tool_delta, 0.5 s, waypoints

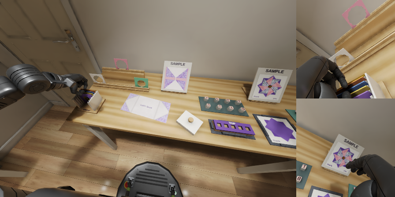R 573 225 219, 0 100 0, 41 0 91, 96, tips 15 -12 123, 21 106 124, 4 106 125, -13 107 122, -28 104 102. L -343 373 367, -1 99 13, -10 13 -99, 2, tips 17 -34 106, 19 -57 108, 6 -45 63, -10 -43 57, -22 -41 52. Base. Camera 493, -1 77 64, 100 2 0

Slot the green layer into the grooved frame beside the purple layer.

R500501501500500500500t500500500 L678413502499501498509t500505500i498491499m500502511r500502508l500502508 B500500500
